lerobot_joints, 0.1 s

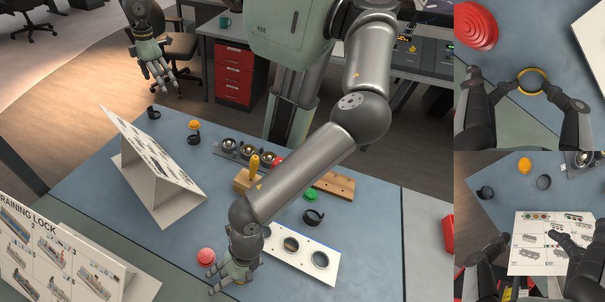R joints 129 53 -124 124 -76 17 66, 442 -277 317, 0 0 -100, 0 100 0, 65, tips 0 -42 145, 23 102 129, 0 40 147, -23 102 129. L joints 82 27 -125 54 -53 16 97, 626 321 22, 0 -1 -100, -89 45 0, 37, tips 0 30 144, 23 -87 142, 0 -25 145, -23 -91 139. Torso joints 834. Base. Camera 812 427 759, -50 -46 -73, -69 72 2
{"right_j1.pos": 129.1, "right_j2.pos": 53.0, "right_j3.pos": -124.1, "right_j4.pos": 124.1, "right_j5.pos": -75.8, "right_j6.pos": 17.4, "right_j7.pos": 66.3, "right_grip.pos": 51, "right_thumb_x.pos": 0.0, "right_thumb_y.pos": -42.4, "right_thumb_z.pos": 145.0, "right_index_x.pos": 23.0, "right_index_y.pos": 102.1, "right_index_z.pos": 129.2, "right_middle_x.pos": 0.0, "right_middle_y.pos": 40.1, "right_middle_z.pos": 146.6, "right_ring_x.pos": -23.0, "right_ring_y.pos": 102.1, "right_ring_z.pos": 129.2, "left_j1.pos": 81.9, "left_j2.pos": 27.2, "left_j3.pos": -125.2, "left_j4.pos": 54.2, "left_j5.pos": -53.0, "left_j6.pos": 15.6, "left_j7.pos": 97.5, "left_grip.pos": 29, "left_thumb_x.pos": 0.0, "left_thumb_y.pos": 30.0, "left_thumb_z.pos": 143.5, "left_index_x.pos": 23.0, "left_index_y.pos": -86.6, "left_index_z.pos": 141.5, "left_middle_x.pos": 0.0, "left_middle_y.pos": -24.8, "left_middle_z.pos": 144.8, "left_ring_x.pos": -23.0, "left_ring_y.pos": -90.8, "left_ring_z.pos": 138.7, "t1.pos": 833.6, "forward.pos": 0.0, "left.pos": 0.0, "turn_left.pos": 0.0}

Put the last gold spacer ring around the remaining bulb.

{"right_j1.pos": 129.1, "right_j2.pos": 53.0, "right_j3.pos": -124.1, "right_j4.pos": 124.1, "right_j5.pos": -75.9, "right_j6.pos": 17.4, "right_j7.pos": 66.3, "right_grip.pos": 51, "right_thumb_x.pos": 0.0, "right_thumb_y.pos": -41.9, "right_thumb_z.pos": 145.0, "right_index_x.pos": 23.0, "right_index_y.pos": 102.4, "right_index_z.pos": 129.0, "right_middle_x.pos": 0.0, "right_middle_y.pos": 40.0, "right_middle_z.pos": 146.3, "right_ring_x.pos": -23.0, "right_ring_y.pos": 102.4, "right_ring_z.pos": 129.0, "left_j1.pos": 82.3, "left_j2.pos": 27.8, "left_j3.pos": -124.9, "left_j4.pos": 55.1, "left_j5.pos": -53.1, "left_j6.pos": 15.4, "left_j7.pos": 97.4, "left_grip.pos": 18, "left_thumb_x.pos": 0.0, "left_thumb_y.pos": -2.8, "left_thumb_z.pos": 129.6, "left_index_x.pos": 23.0, "left_index_y.pos": -89.7, "left_index_z.pos": 139.1, "left_middle_x.pos": 0.0, "left_middle_y.pos": 20.7, "left_middle_z.pos": 118.2, "left_ring_x.pos": -23.0, "left_ring_y.pos": -87.8, "left_ring_z.pos": 140.6, "t1.pos": 833.5, "forward.pos": 0.1, "left.pos": 0.0, "turn_left.pos": 0.0}
